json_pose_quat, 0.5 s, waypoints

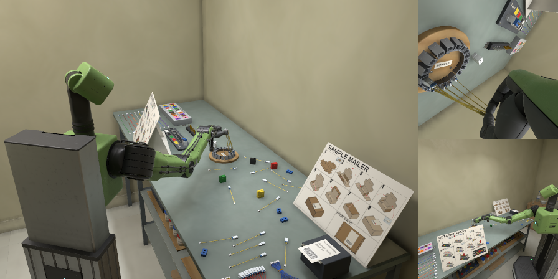R 850 -284 152, 72 -67 -16, 62 73 -29, 0, tips 18 39 106, 19 51 108, 7 43 71, -10 40 63. Base. Camera -906 -676 913, 88 24 -41, 26 -97 -1
{"arm": {"position": [0.850, -0.284, 0.152], "rotation": [0.562, 0.171, 0.741, -0.326], "gripper": 0.000, "thumb": [0.018, 0.039, 0.106], "index": [0.019, 0.051, 0.108], "middle": [0.007, 0.043, 0.071], "ring": [-0.010, 0.040, 0.063]}, "base": [0.000, 0.000, 0.000]}

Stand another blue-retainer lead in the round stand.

{"arm": {"position": [0.854, -0.281, 0.140], "rotation": [0.564, 0.173, 0.740, -0.323], "thumb": [0.018, 0.040, 0.105], "index": [0.019, 0.050, 0.107]}}
